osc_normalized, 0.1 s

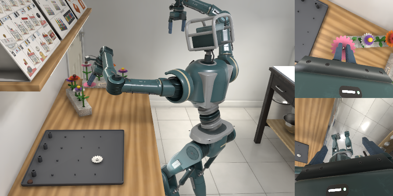R 395 -132 485, 0 0 -100, 0 -100 0, 110. L 505 467 230, 23 44 -87, 89 -46 0, 12. Base. Camera -841 1236 899, 66 -61 -45, -66 -75 4

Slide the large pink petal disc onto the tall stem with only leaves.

[0.000, 0.000, 0.000, 0.000, 0.000, 0.000, -1.00, 0.078, 0.023, 0.003, 0.000, 0.000, 0.000, 1.00, 0.000, 0.000, 0.000]
